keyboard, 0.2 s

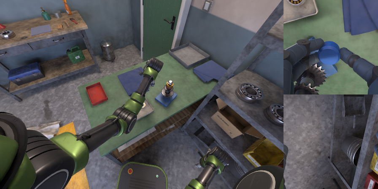R 432 920 119, 32 91 28, 69 -42 58, 126, tips 0 -75 146, 12 74 147, -12 74 147. L 62 659 589, 0 100 0, -17 0 98, 21, tips 0 19 143, 12 -18 145, -12 -20 146. Base. Camera 1642, 0 81 59, 100 0 0

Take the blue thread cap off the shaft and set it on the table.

L> a1 f44 x14
